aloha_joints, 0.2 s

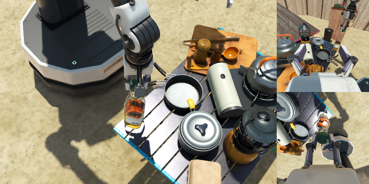R joints 123 -7 86 6 -38 -140, 613 -198 659, -2 0 -100, -63 -78 1, 35. L joints 110 22 111 106 -80 1, 570 186 692, 59 -80 -7, -80 -60 10, 96. Torso joints 421. Camera 923 -522 1395, -34 36 -87, 69 73 4
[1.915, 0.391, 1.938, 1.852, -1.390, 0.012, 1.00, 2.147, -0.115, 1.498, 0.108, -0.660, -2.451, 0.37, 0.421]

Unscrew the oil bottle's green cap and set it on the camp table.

[1.913, 0.391, 1.937, 1.852, -1.391, 0.012, 1.00, 2.161, -0.163, 1.517, 0.151, -0.638, -2.150, 0.27, 0.421]
